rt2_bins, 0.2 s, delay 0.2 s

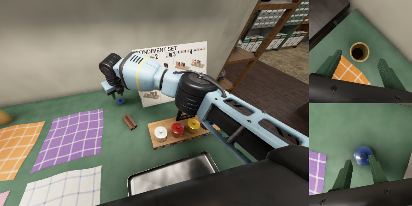R 652 97 69, 27 16 -95, 50 -86 0, 34. L 630 656 150, 38 28 -88, 59 -81 0, 75. Base. Head -12 48. Camera 206 -16 463, 65 -14 -74, -21 -98 0

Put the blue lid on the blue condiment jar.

0 128 128 128 128 128 128 175 128 128 128 128 128 128 80 128 128 128 128 128
